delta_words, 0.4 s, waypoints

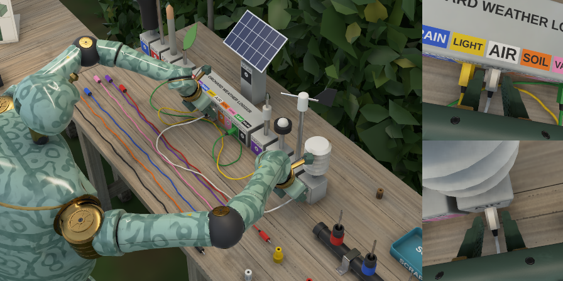R 198 1397 1176, 39 88 27, 59 -1 -81, 27. L -53 1397 1531, 39 88 26, 58 -1 -82, 27. Base. Camera 2279, -2 71 71, 100 3 0

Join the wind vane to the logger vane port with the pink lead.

R left 4 up 9 near 3 cw 1 L left 4 up 9 near 2 tipaway 0 B501500500
